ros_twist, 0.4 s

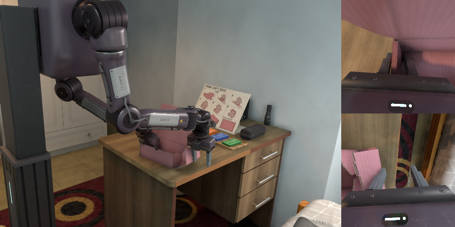R 516 -244 52, 17 2 -98, 17 -98 1, 59. L 491 54 24, 58 25 -77, 16 -97 -20, 29. Base. Camera -386 -986 610, 66 69 -29, 73 -68 4

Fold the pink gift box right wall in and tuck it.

right_twist: {linear: {x: -0.012, y: 0.062, z: 0.062}, angular: {x: 0.00, y: 0.00, z: 0.00}}
right_gripper: {position: 0.060}
left_twist: {linear: {x: 0.000, y: 0.000, z: 0.000}, angular: {x: 0.00, y: 0.00, z: 0.00}}
left_gripper: {position: 0.029}
cmd_vel: {linear: {x: 0.000, y: 0.000}, angular: {z: 0.000}}
